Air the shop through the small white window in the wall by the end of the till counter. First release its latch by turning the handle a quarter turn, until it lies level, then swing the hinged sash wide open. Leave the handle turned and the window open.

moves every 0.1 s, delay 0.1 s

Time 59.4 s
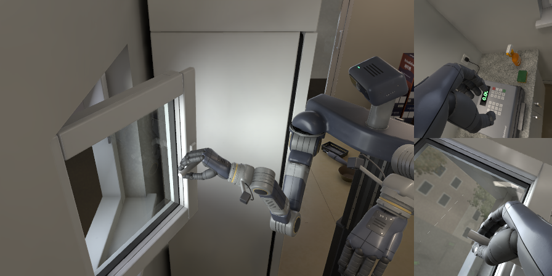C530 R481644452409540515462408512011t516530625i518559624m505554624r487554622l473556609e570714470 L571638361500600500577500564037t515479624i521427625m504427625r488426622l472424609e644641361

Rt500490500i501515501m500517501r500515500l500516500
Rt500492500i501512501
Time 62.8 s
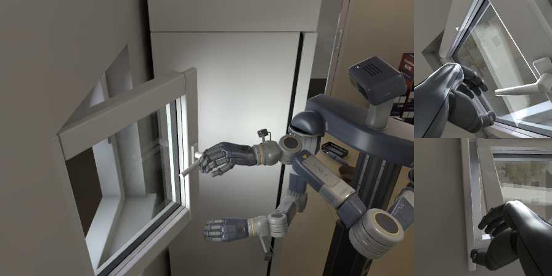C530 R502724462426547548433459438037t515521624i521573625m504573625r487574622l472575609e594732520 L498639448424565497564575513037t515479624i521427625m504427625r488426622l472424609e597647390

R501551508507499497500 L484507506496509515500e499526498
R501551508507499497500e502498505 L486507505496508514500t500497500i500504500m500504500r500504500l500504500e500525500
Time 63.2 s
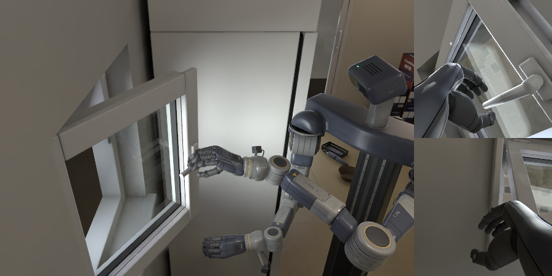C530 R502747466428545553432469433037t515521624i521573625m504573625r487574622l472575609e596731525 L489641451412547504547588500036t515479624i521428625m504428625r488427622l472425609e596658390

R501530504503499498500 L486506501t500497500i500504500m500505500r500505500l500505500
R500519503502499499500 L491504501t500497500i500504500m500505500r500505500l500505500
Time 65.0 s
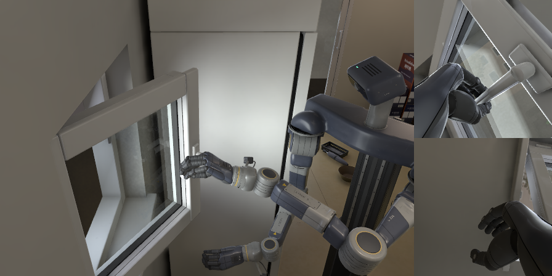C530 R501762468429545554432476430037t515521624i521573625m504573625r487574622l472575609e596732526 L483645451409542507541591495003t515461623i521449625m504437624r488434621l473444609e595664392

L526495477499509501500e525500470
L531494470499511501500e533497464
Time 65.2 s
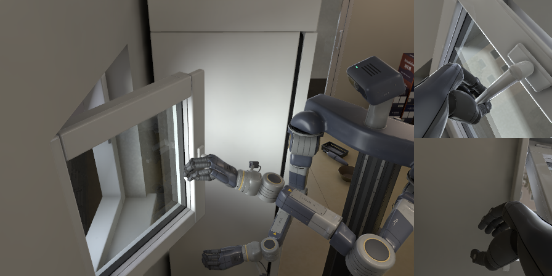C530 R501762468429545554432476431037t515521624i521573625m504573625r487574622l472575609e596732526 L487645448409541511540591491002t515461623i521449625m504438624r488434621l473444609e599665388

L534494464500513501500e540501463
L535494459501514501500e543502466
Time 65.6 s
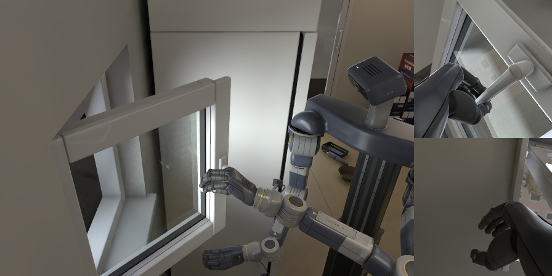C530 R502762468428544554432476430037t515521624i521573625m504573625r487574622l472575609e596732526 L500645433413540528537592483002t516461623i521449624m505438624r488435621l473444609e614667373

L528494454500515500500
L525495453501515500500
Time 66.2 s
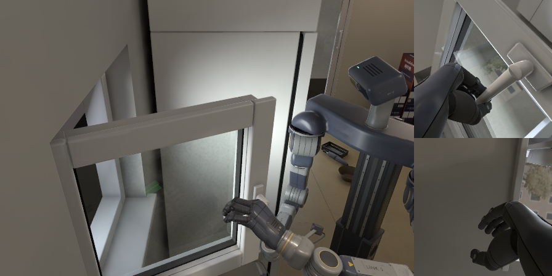C530 R502762468428544554432476430037t515521624i521573625m504573625r487574622l472575609e596732526 L515645404426540554529591472002t516461623i522449624m505438624r488435621l473444609e632669364

L509495463501511500500t502477490i498511495m500505498r500503499
L507495472500508500500t500496499i499502500m500501500r500501500
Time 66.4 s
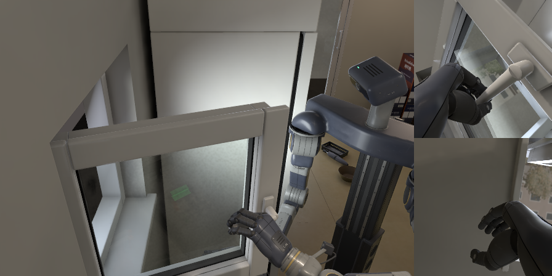C530 R502762467428544554432476430037t515521624i521573625m504573625r487574622l472575609e596732526 L517645395431540561527592470002t516462623i522450624m505438624r487435621l473444609e631667364

L505495480500506499500t500501500i500499500m500499500r500499500l500499500
L503495488500505499500t500501500i500498500m500497500r500497500l500497500
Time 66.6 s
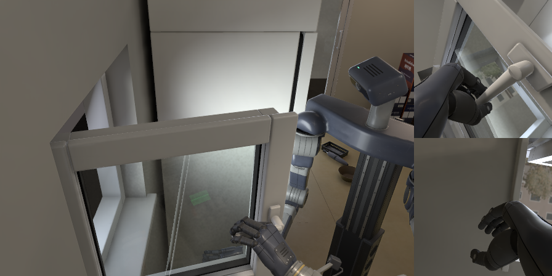C530 R502762467428544554432476430037t515521624i521573625m504573625r487574622l472575609e596732526 L518645389435540564525592469006t516464624i522448625m505438625r487435621l473444609e629665364

L502496494500503500500t500501499i500496499m500496499r500495500l500495500
Lt500504499i500490500m500493500r500493500l500491500
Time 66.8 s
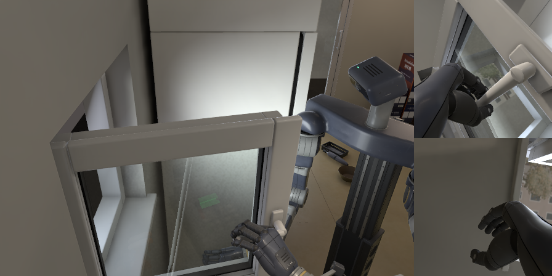C530 R502762468428544554432476430037t515521624i521573625m504573625r487574622l472575609e596732526 L518644386437540566525591468010t516467624i522448625m505436624r487433621l473442609e626663365

Lt499512500i500481501m500487501r500488500l500488500
Lt499514500i499484501m499491501r500492500
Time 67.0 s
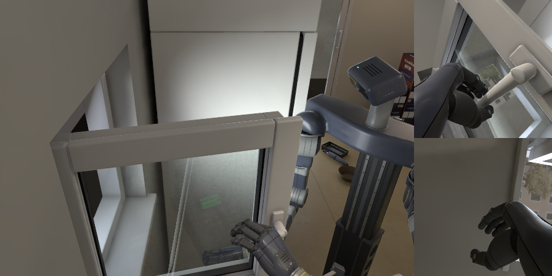C530 R502762468428544554432476430037t515521624i521573625m504573625r487574622l472575609e596732526 L518644386437540567524592468018t516470624i522441624m505432624r487429621l473436610e625663366

Lt499509500i499490500m499497500r500498500l500490500
Lt500502500i499496500m500502500r500504500
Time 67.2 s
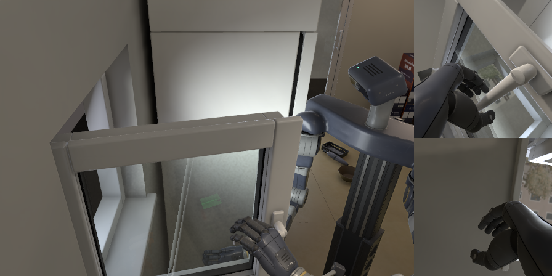C530 R502762468428544554432476430037t515521624i521573625m504573625r487574622l472575609e596732526 L519643386437540567524592468037t515480624i522430625m504425625r487422621l473430609e625663366

hold
L501500501
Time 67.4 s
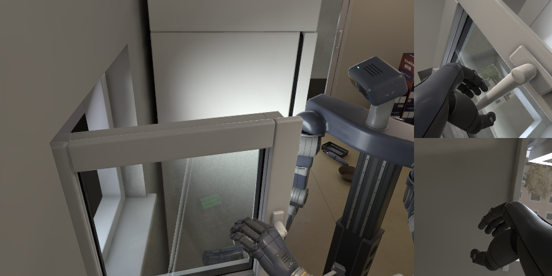C530 R502762468428544554432476430037t515521624i521573625m504573625r487574622l472575609e596732526 L518644386437540567524592468038t515480624i521427625m504426625r487425621l473425610e625663366

hold
L502500501
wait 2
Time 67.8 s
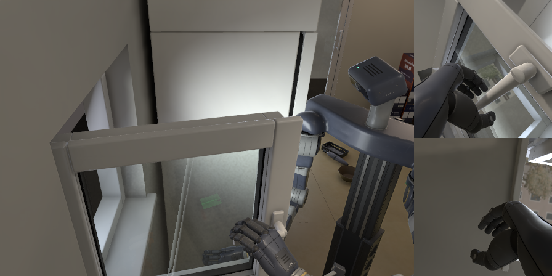C530 R502762468428544554432476430037t515521624i521573625m504573625r487574622l472575609e596732526 L519644386437540567524591468037t515480624i521427625m504427625r487427621l473424610e625663366

L505497497
L510494492t500505500i500495500m500495500r500495500l500495500
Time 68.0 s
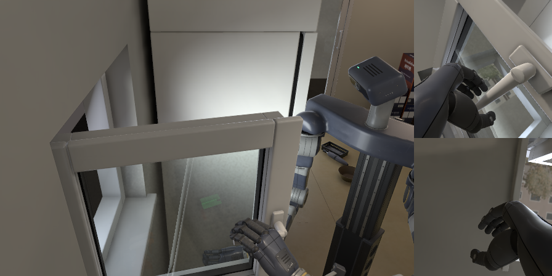C530 R502762468428544554432476430037t515521624i521573625m504573625r487574622l472575609e596732526 L519644386437540567524591468037t515480624i521427625m504427625r487427621l473424610e625663366

L517489485t500513500i500487500m500487500r500487500l500487500
L522486480t500514500i500486500m500486500r500485500l500487499
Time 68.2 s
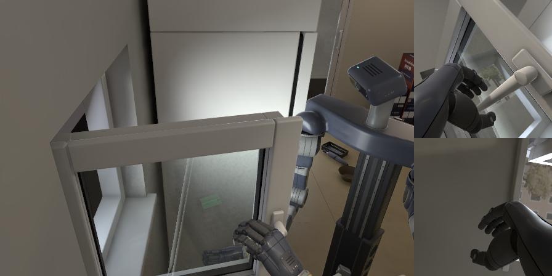C530 R502762468428544554432476430037t515521624i521573625m504573625r487574622l472575609e596732526 L521642383437540567525591468043t515482624i521424625m504424625r487424621l472421610e627663365

L526484476t500510500i500490500r500490500
L527483476l500498499
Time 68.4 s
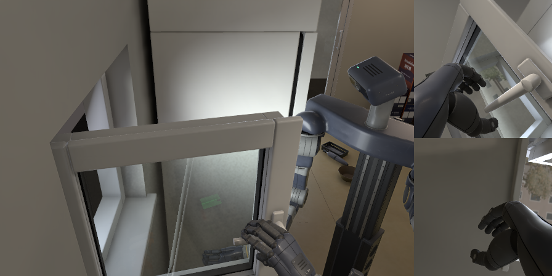C530 R502762468428544554432476430037t515521624i521573625m504573625r487574622l472575609e596732526 L526639378437540567525591468063t515492624i521414625m504414625r487413622l473412609e629661364

L525484477
L522486480
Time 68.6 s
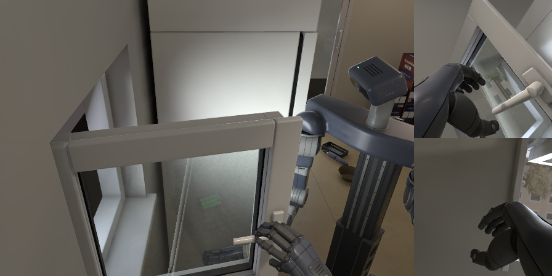C530 R502762468428544554432476430037t515521624i521573625m504573625r487574622l472575609e596732526 L532636372437540567524592468068t515495624i521412625m504412625r487411622l473413610e632659363

L516490486
L510493492
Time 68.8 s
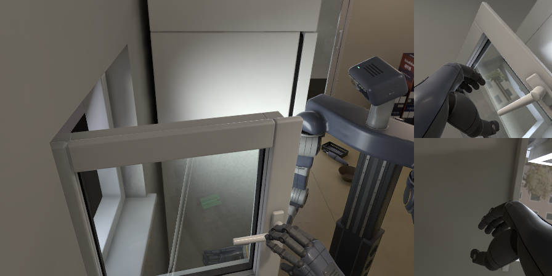C530 R502762468428544554432476430037t515521624i521573625m504573625r487574622l472575609e596732526 L536633367437540566524592468068t515495624i521411625m504412625r487411622l473413610e634657362

L505496498
hold
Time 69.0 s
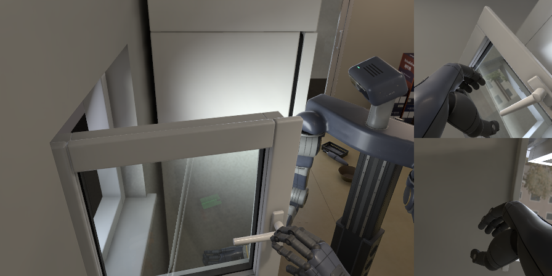C530 R502762468428544554432476430037t515521624i521573625m504573625r487574622l472575609e596732526 L537632366437540567524592468068t515495624i521411625m504412625r487411622l473413610e634656362

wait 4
L501499503
hold
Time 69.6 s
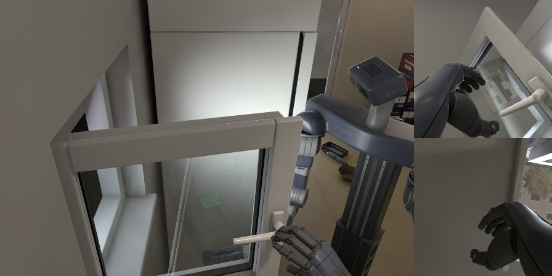C530 R502762468428544554432476430037t515521624i521573625m504573625r487574622l472575609e596732526 L537632366437540567524592468068t515495624i521411625m504412625r487411622l473413610e634656362

hold
hold
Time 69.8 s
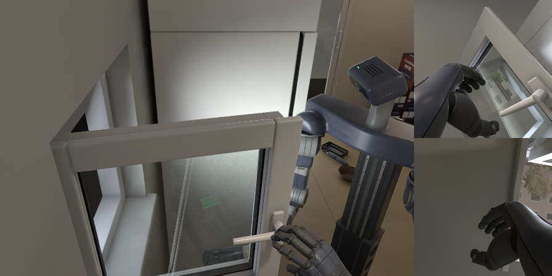C530 R502762468428544554432476430037t515521624i521573625m504573625r487574622l472575609e596732526 L537632366437540567524591468068t515495624i521411625m504412625r487411622l473413610e635656362

hold
hold
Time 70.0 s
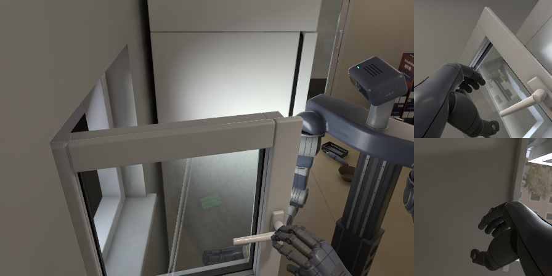C530 R502762468428544554432476430037t515521624i521573625m504573625r487574622l472575609e596732526 L537632366437540567524592468068t515495624i521411625m504412625r487411622l473413610e635656362

hold
hold
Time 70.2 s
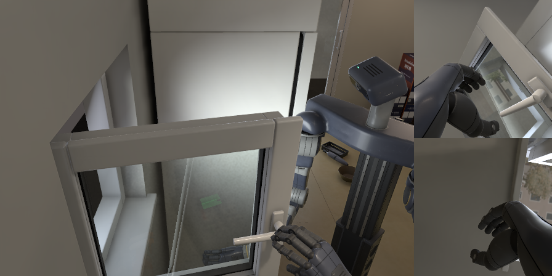C530 R502762468428544554432476430037t515521624i521573625m504573625r487574622l472575609e596732526 L537632366437540567524592468068t515495624i521411625m504412625r487411622l473413610e635656362

hold
hold
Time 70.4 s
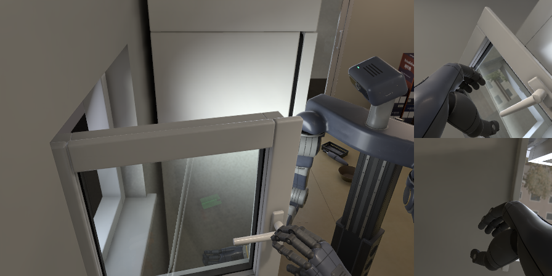C530 R502762468428544554432476430037t515521624i521573625m504573625r487574622l472575609e596732526 L537632366437540567524592468068t515495624i521411625m504412625r487411622l473413610e635656362

done
